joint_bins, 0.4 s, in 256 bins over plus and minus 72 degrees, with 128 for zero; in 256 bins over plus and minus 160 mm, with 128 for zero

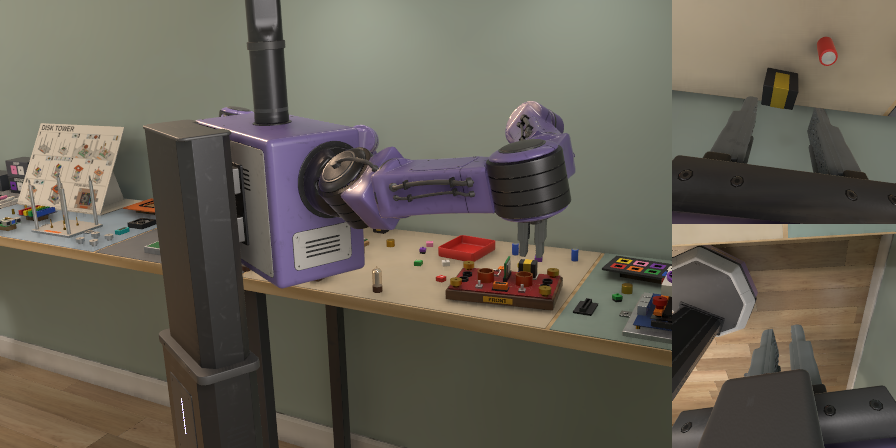R joints 130 77 58 128 -43 -110 48, 390 -290 184, 0 0 -100, 59 -81 0, 16. L joints 94 70 74 87 -79 -77 66, 572 475 68, 27 13 -96, -42 91 0, 51. Torso joints 722. Base. Camera -509 -1185 600, 48 83 -28, 86 -51 -5

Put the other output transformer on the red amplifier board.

128 128 128 128 128 128 128 43 124 124 126 125 125 136 126 139 128 128 128 128
